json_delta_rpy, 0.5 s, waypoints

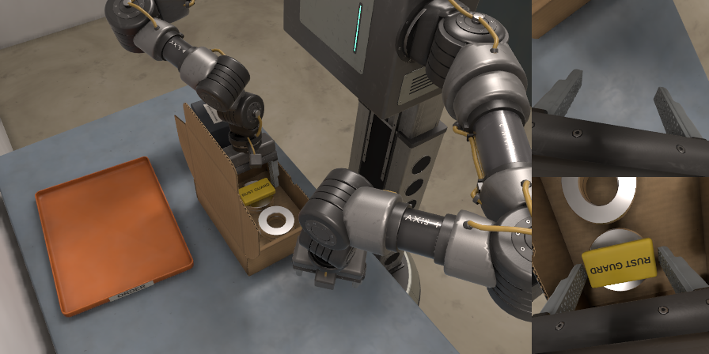R 329 28 900, 1 24 -97, 100 -3 0, 89. L 351 331 989, -18 -19 -97, -71 71 0, 89. Base. Camera 675 690 1805, -32 -57 -76, -86 51 -2

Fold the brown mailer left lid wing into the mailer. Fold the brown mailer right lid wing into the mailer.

{"right": {"position": {"x": 3.6, "y": -35.8, "z": 61.6}, "rotation": {"roll": 0.4, "pitch": 0.4, "yaw": 7.7}}, "left": {"position": {"x": -0.1, "y": -0.2, "z": 0.1}}}
